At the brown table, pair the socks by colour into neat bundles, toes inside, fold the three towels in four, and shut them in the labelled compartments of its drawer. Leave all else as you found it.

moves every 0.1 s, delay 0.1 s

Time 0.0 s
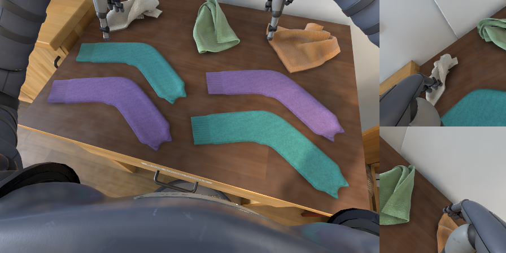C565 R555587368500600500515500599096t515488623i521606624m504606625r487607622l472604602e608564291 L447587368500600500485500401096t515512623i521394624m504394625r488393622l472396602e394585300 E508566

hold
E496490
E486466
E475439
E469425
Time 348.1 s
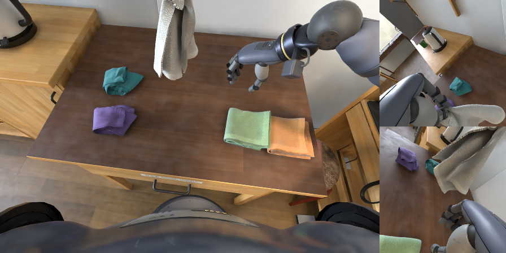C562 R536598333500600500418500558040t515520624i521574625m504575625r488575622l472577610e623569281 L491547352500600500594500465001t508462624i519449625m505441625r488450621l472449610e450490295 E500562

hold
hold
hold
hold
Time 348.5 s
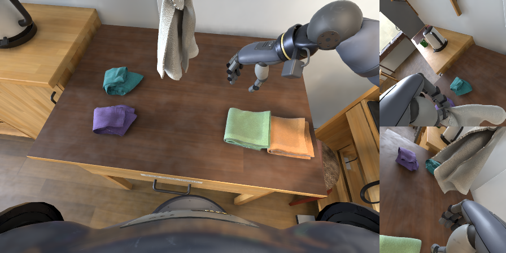C562 R536598333500600500418500558040t515520624i521574625m504575625r488575622l472577610e623569281 L491547352500600500594500465001t508462624i520449625m505441625r488451621l472449610e450490295 E500562

hold
hold
hold
hold
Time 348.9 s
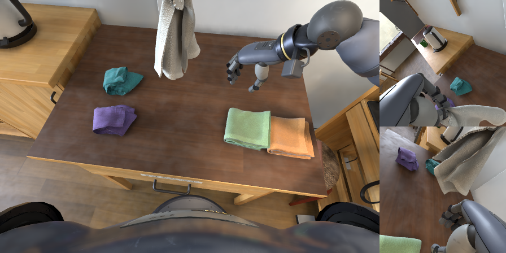C562 R536598333500600499418500558040t515520624i521574625m504575625r488575622l472577610e623569281 L491547352500600500594500465001t508462624i520449625m505441625r488451621l472449610e450490295 E500562

hold
hold
hold
hold
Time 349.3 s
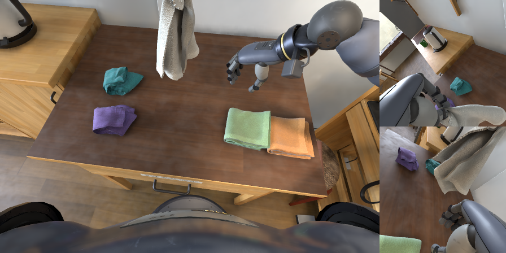C562 R536598333500600499418500558040t515520624i521574625m504575625r488575622l472577610e623569281 L491547352500600500594500465001t508462624i520449625m505441625r488451621l472449610e450490295 E500562

hold
hold
hold
hold
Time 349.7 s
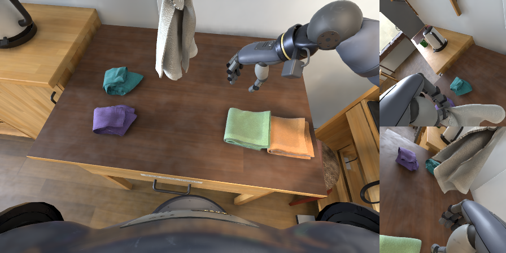C562 R536598333500600500418500558040t515520624i521574625m504575625r488575622l472577610e623569281 L491547352500600500594500465001t508462624i520449625m505441625r488451621l472449610e450490295 E500562

hold
hold
hold
hold
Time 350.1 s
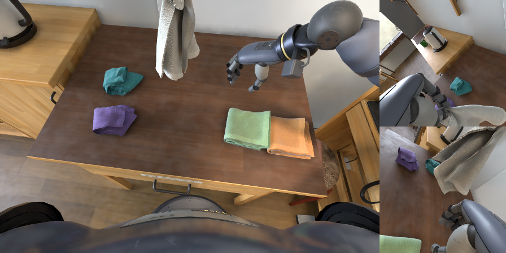C562 R536598333500600500418500558040t515520624i521574625m504575625r488575622l472577610e623569281 L491547352500600500594500465001t508462624i520449625m505441625r488451621l472449610e450490295 E500562

hold
hold
R499499499499502501500t500504500i500496500m500496500r500495500l500493500
R498499498496505503500l500491500
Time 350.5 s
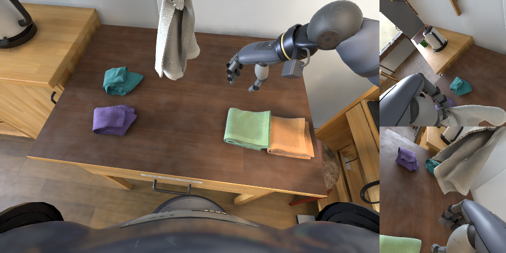C562 R535598333499600499419500559038t515520624i521573625m504574625r488574622l472575610e623569281 L491547352500600500594500465001t508462624i520449625m505441625r488451621l472449610e450490295 E500562

R497499497494509505500t500504500i500496500m500496500r500495500l500497500
R497499497493511507500t500503500i500496500m500496500r500495500l500497500
R496499496492511508500t500503500i500496500m500496500
R496498496492512508500t500503500i500496500m500496500
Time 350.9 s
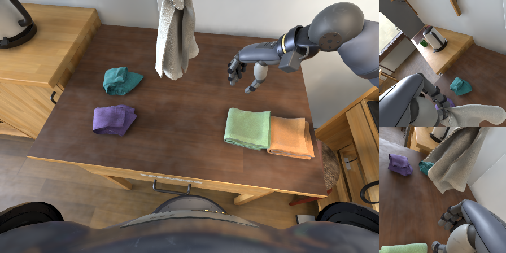C562 R534598332490599491428499569029t515525624i521568625m504569625r488567622l472570610e623569280 L491547352500600500594500465001t508462624i520449625m505441625r488451621l472449610e450490295 E500562

R496498497492512508500t500501500i500501500m501500500
R495499497492512508500t500506499i500497500m500499500
R495499497493512508500t500502500i500499500m500499500
R495499497493512509500t500505499i500497499
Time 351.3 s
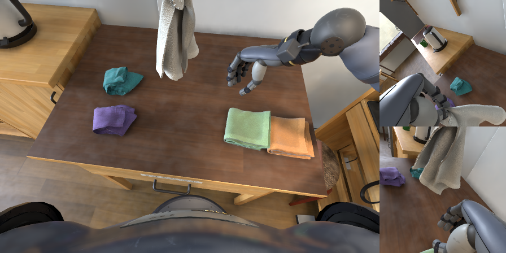C562 R531597330475595482442500581022t515529624i521565625m504567625r488566622l472568610e624571278 L491547352500600500594500465001t508462624i520449625m505441625r488451621l472449610e450490295 E500562

R495499497494512509500t500499501i500501500
R494499497495512509500t500504499i500498500m500499500
R493499497495512509500t501510497i500494499m500497499
R493499498496513509500t500498500i500501500m500500501e504500493
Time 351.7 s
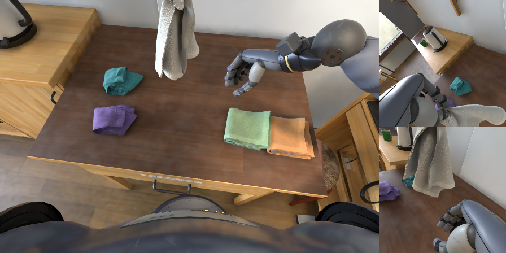C562 R528597328459589480458501591018t515532623i521563625m504565625r488566622l472568610e625572275 L491547352500600500594500465001t508462624i520449625m505441625r488451621l472449610e450490295 E500562

R492499498498513509500m500501501
R492499498499513509500t499493502i500504501
R491499499500514509500
R491498499501514509500
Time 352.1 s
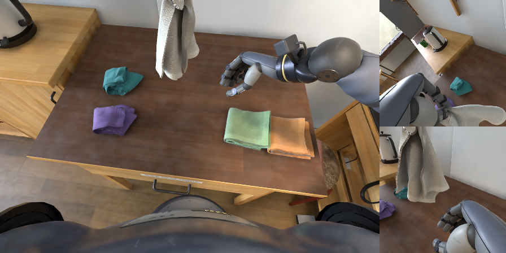C562 R524596328443581487477499597022t515529624i521565625m504565626r488566622l472568610e627573271 L491547352500600500594500465001t508462624i520449625m505441625r488451621l472449610e450490295 E500562

R491498500501513509500
R491499500501513509500
R491500500501513509500
R490499501501513510500
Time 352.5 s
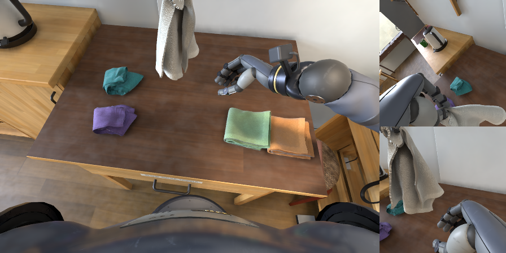C562 R520595329431573502498496600022t515528624i521565625m504565626r488566622l472568610e625578270 L491547352500600500594500465001t508462624i520449625m505441625r488451621l472449610e450490295 E500562

R490499501502514510500
R491499502502514509500
R490499502502513509500
R490500502502513510500
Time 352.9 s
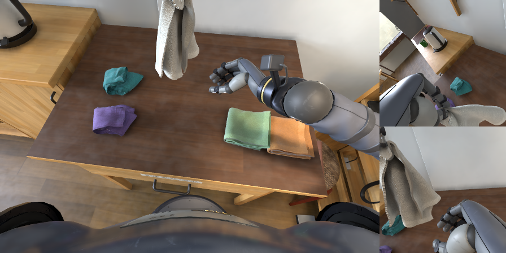C562 R515594330423561519519494598022t515528624i521565625m504566626r488566622l472568610e620589269 L491547352500600500594500465001t508462624i520449625m505441625r488451621l472449610e450490295 E500562

R490500502502513510500
R489499503503513509500
R488500504503512509500e472529496
R488501504503512510500e471528494
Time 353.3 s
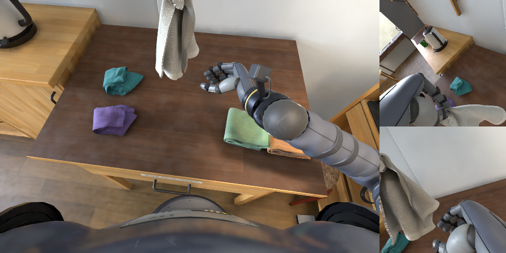C562 R510593332420547538541495591022t515528624i521565625m504566626r488566622l472568610e607606267 L491547352500600500594500465001t508462624i520449625m505441625r488451621l472449610e450490295 E500562

R488501504503513510500e468529492
R488500504504513510500e466528490
R487501505504512510500e465526489
R486501506505511510500e465523489
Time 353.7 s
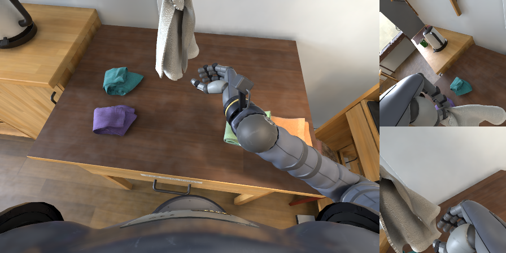C562 R505593335423534554556498583022t515528624i521565625m504566626r488566622l472568610e596616264 L491547352500600500594500465001t508462624i520449625m505441625r488451621l472449610e450490295 E500562

R487501509505511509500
R489501510505510507500
R491501508504507504500
R493501506503505503500
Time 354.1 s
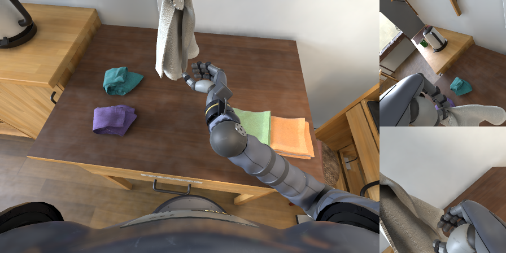C562 R500593339429520567569500573022t515528624i521565625m504566626r488566622l472568610e581624260 L491547352500600500594500465001t508462624i520449625m505441625r488451621l472449610e450490295 E500562

hold
hold
hold
R500500500e506495508
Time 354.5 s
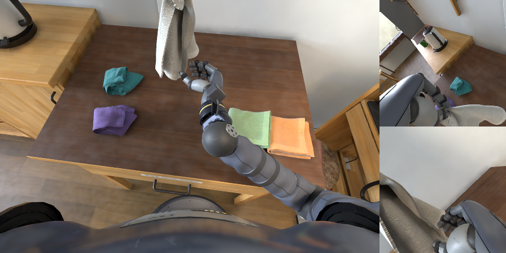C562 R499593340430517570571500571022t515528624i521565625m504566626r488566622l472568610e577626259 L491547352500600500594500465001t508462624i520449625m505441625r488451621l472449610e450490295 E500562

Re515488521
Re519483529
Re518481530 L500500500
Re516479530
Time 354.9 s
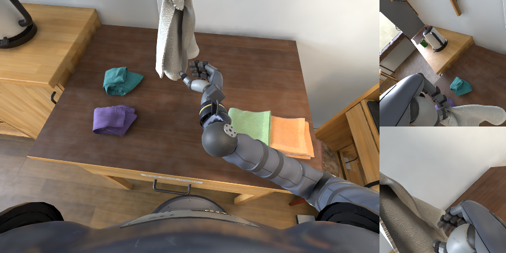C562 R499593340431517570571500571022t515528624i521565625m504566626r488566622l472568610e582621267 L491547352500600500594500465001t508462624i520449625m505441625r488451621l472449610e450490295 E500562

Re515477529
Re512476528
Re509479524
hold
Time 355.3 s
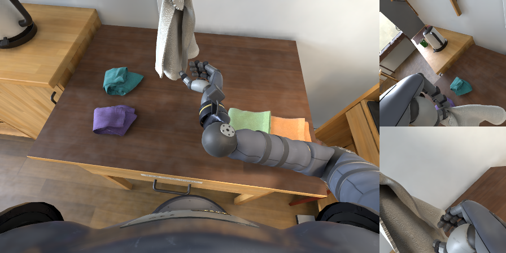C562 R499593340431517570571500570022t515528624i521565625m504566626r488566622l472568610e589611280 L491547352500600500594500465001t508462624i520449625m505441625r488451621l472449610e450490295 E500562

hold
hold
hold
hold
R500500500501502500500
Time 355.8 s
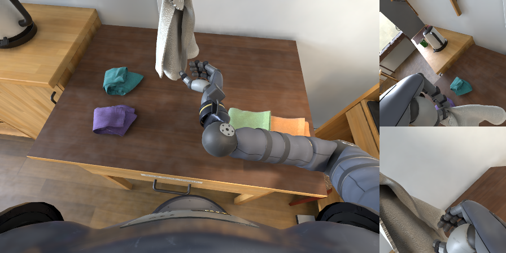C562 R499593340430518570571500571022t515528624i521565625m504566626r488566622l472568610e590609283 L491547352500600500594500465001t508462624i520449625m505441625r488451621l472449610e450490296 E500562

R499500500501504500500
R498500500500505500500
R498499501500506500500
R498499503501507501500e481512495
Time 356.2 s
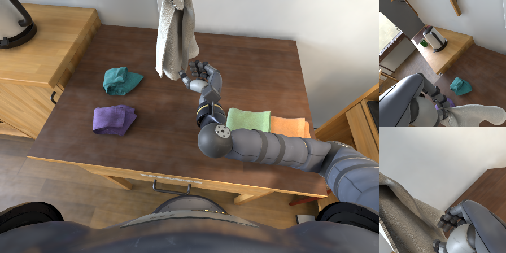C562 R499593341434517573574499567022t515528624i521565625m504566626r488566622l472568610e586610283 L491547352500600500594500465001t508462624i520449625m505441625r488451621l472449610e450490295 E500562

R498500504501508501500
R499501503501508501500e480512494
R499500504501508501500e481511493
R499500506501507500500e481509494
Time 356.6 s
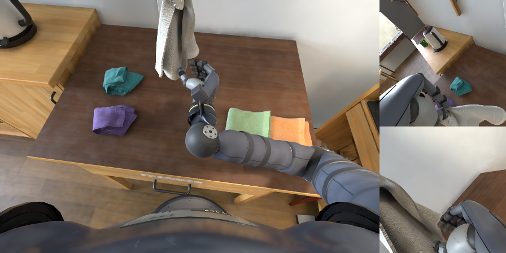C562 R498593342443515581581499558022t515528624i521565625m504566626r488566622l472568610e578615281 L491547352500600500594500465001t508462624i520449625m505441625r488451621l472449610e450490295 E500562

R498499507501506500500e483507495
R499500507500506501500
R500500506500504501500
R500500504501503500500
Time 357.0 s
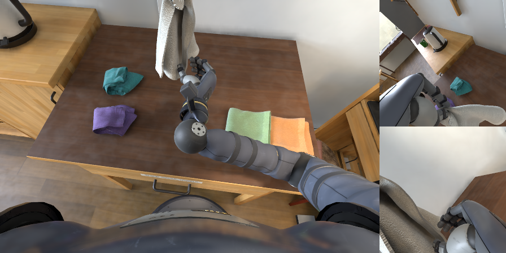C562 R498593345451514586587500549022t515528624i521565625m504566626r488566622l472568610e571619279 L491547352500600500594500465001t508462624i520449625m505441625r488451621l472449610e450490295 E500562

R500500503
hold
hold
hold
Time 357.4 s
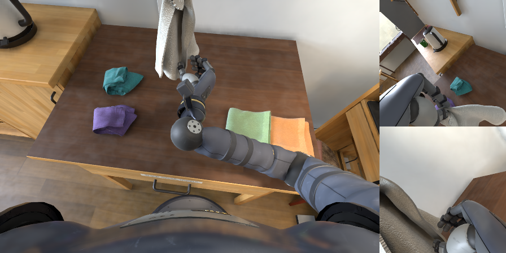C562 R498593347453514587588499547022t515528624i521565625m504566626r488566622l472568610e570619279 L491547352500600500594500465001t508462624i520449625m505441625r488451621l472449610e450490295 E500562

hold
Rt500504500i500496500m500495500r500496500l500495500
Rt500505500i500495500m500494500r500495500l500494500
Ri500495500m500494499r500495500l500494500
R499500499t500504500i500495500m500494499r500495500l500494500
Rt500504500i500495500m500495500r500495500l500494500
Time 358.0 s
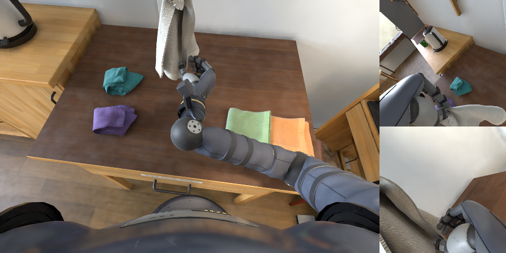C562 R498593347453514587588499547012t515533624i521560625m504559625r488561622l472562610e570619279 L491547352500600500594500465001t508462624i520449625m505441625r488451621l472449610e450490295 E500562

Ri500495500m500496500r500495500l501493499
Rt500504500i500495500m500495500r500495500l501494499
Rt500504500i500495500m500495500r500495500l500494500
Rt500504500i500494499m500495500r500494500
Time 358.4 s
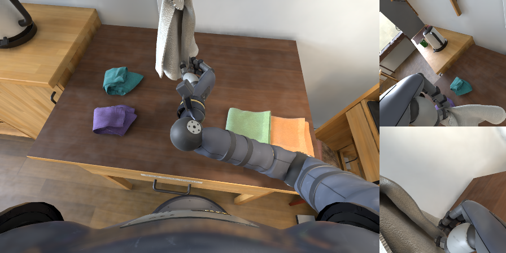C562 R498593347453514587588499547001t515537624i521554626m504553625r487554622l473554609e569619279 L491547352500600500594500465001t508462624i520449625m505441625r488451621l472449610e450490295 E500562

Rt500505500i500493499m500495500r500494500l500496500
Rt500507499m500495499r500495500
Rt500510497m500497498
Rt502524491i498487495m501493496
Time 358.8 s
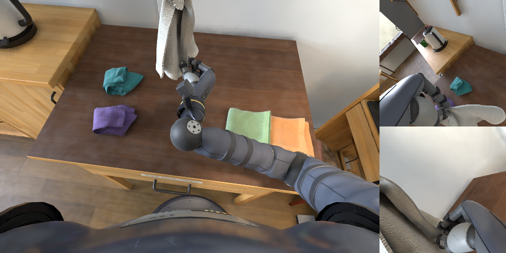C562 R498593347453514587588499547000t515537626i521552626m503550626r487547622l472549609e569619279 L491547352500600500594500465001t508462624i520449625m505441625r488451621l472449610e450490295 E500562

Rt504535483i498480491m501490494
Rt504537481i498479490m501489494
hold
R500499498i499478490
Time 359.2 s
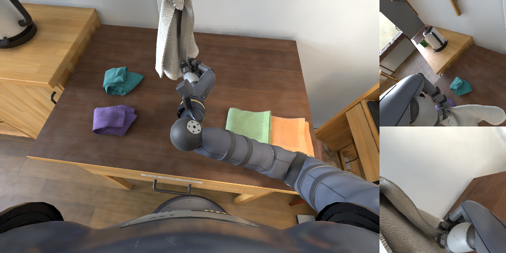C562 R498593347453514587588499547000t515539625i521552626m502547625r487547622l472549609e569619279 L491547352500600500594500465001t508462624i520449625m505441625r488451621l472449610e450490295 E500562

hold
R499500498
R499500498t504536482i498478490
R500500498m503491496
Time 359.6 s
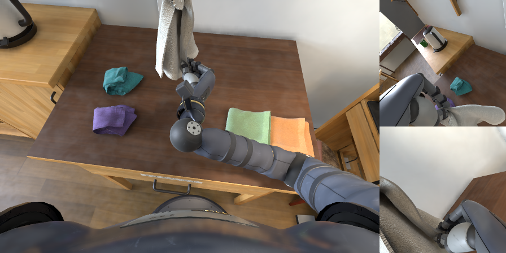C562 R498593346453514587588499547000t515539625i521552626m502547625r487547622l472549609e569619279 L491547352500600500594500465001t508462624i520449625m505441625r488451621l472449610e450490295 E500562

R500500498
R500500498
hold
R499500499m501490494
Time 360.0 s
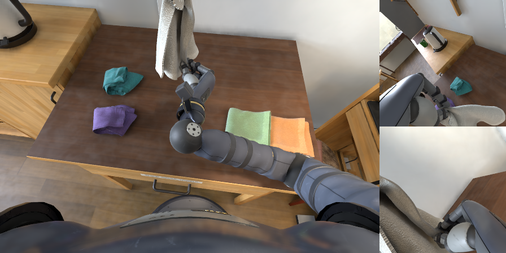C562 R498593345453514587588499547000t516540625i522552626m504547626r487547622l472549609e569619279 L491547352500600500594500465001t508462624i520449625m505441625r488451621l472449610e450490295 E500562

hold
hold
hold
hold
R503499500498498499500 L499500500500503500500
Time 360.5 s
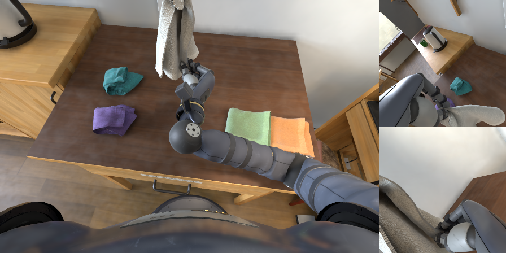C562 R498593345453514587588499547000t516540625i522552626m503547625r487547622l472549609e569619278 L491547352500600500594500465001t508462624i520449625m505441625r488451621l472449610e450490295 E500562

R506497499496495498500 L498500500500506500500
R510495498495492497500 L497500499500509500500
R512494498493489496500e528490504 L496499499500513500500
R513493498493488496500e530487505 L496499499500514500500
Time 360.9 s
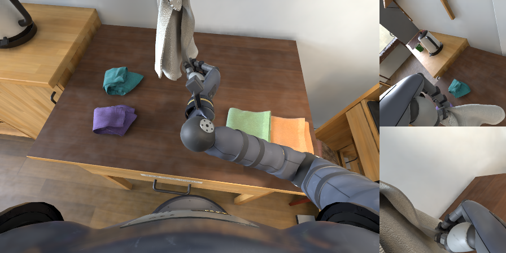C562 R501592344446521582583500555000t516540625i522552626m503547625r487547622l472549609e574618278 L490547352500600500589500455002t508462624i520449625m505441625r488451621l472449610e447490295 E500562

R512493498493489495500e528486505 L496500500500514500500
R512493498493489494500 L495501500500514500500
R512492499494489494500 L495501499499515500500
R511492498494489493500 L496501498499515500500
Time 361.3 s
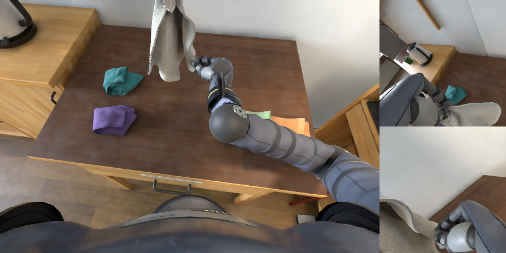C562 R506589343435534568572500569000t516540625i522552626m503547625r487547622l472549609e586612281 L488547352500600500577500436002t509462624i520449625m505441625r488451621l472449610e440488294 E500562

R510491498494489493500 L496501498500514500500
R510491498494489493500 L495501498500514500500
R510491497494489493500 L495502498500515499500
R509490497495490493500 L495502498500515499500
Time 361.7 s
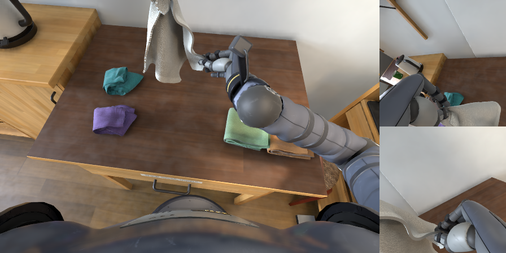C562 R510586342429547553560500580000t516540625i522552626m503547625r487547622l472549609e597604283 L486548351500600499561500421002t510462624i520448625m505441625r488451621l472449610e432488293 E500562

R508490497495490492500 L495502497500514500500
R508491497495490492500 L496503497500514500500
R508491496496490492500e517476505 L496504496500514500500
R507490496496490492500 L495504496500515500500
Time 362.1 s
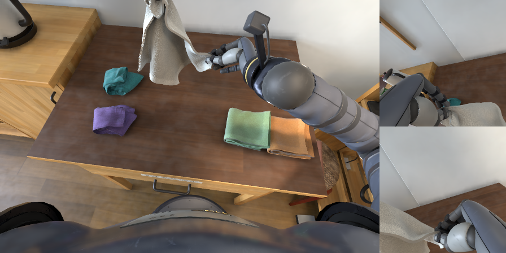C562 R514582340429559538547500588000t516540625i522552626m503547625r487547622l472549609e605595285 L484549350500600499542500409002t510462624i520448626m505441625r488451621l472449610e423490292 E500562

R506490496496490492500 L495504495500515499500e480504495
R505491495496490492500 L495504495500514499500
R505490495497490492500 L495504494500514500500
R505490495497490492500 L496505494500515500500
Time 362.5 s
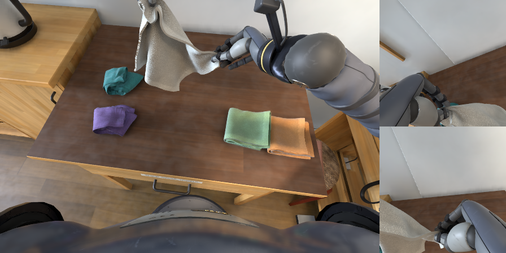C562 R517578337432569523533500595000t516540625i522552626m503547625r487547622l472549609e611585287 L482551348500600500520500402002t511462624i520448626m505441625r488451621l472449610e414492290 E500562

R504491495498490491500 L496506494500515500500
R503491494498490491500 L495506493500514500500
R502491493498491491500 L495506492500514500500
R502491493499491491500 L496506492500515500500
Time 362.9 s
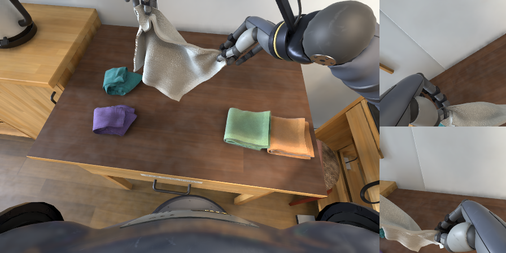C562 R519575334439579511518500598000t516541625i522552626m503547625r487547622l472549609e613578289 L480554345500600500498500400002t511462624i520448626m504442625r488451621l472449610e405496289 E500562

R502491492499490491500 L496507491500515499500
R501492492499490491500 L495508491500514499500e482510494
R500492491499490491500 L495508490500514500500
R499492491500491491500 L495508489499514500500
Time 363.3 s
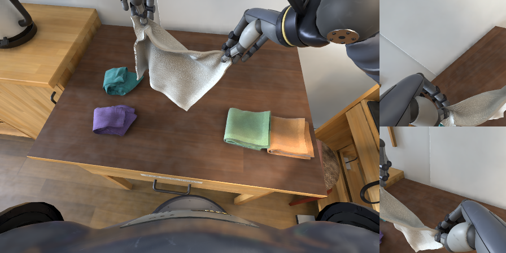C562 R520571330450587501503500600000t516541625i522552626m503547625r487547622l472549609e613572292 L478557341500600500475500403002t512462624i520447626m504442625r488451621l472449610e397501287 E500562

R499492491500491491500 L495509489499515500500
R498493490500491491500 L496510489500515500500
R497493489501491491500 L496511487500514500500
R497493488502490491500 L496510486500514500500
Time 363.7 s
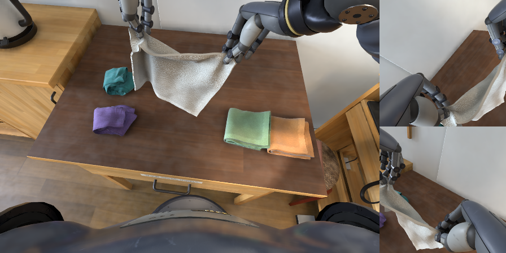C562 R520568325463593496489500599000t516541625i522552626m503547625r487547622l472549609e610566296 L476562336500600500454500411002t512462624i520447626m504442625r488451621l472449610e390507285 E500562

R496493487502490491500 L496510486500515500500
R496494486502491492500 L495512486500515500500e486513492
R495495486502491492500 L495512485500514499500
R495496487502492492500 L496511486499513499500
